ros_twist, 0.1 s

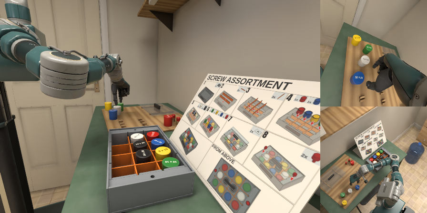R 425 -69 983, -2 -1 -100, 53 84 -2, 30, tips 15 16 124, 15 78 125, 6 44 74, -10 40 66, -21 39 59. Base. Camera 284 -881 1162, 42 88 -25, 91 -42 3

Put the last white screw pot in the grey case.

twist: {linear: {x: 0.011, y: 0.208, z: -0.041}, angular: {x: -0.01, y: 0.00, z: 0.18}}
gripper: {position: 0.030}
thumb: {thumb_x: 0.000, thumb_y: 0.000, thumb_z: 0.000}
index: {index_x: 0.000, index_y: 0.000, index_z: 0.000}
middle: {middle_x: 0.000, middle_y: 0.000, middle_z: 0.000}
ring: {ring_x: 0.000, ring_y: 0.000, ring_z: 0.000}
little: {little_x: 0.000, little_y: 0.000, little_z: 0.000}
cmd_vel: {linear: {x: 0.000, y: 0.000}, angular: {z: 0.00}}
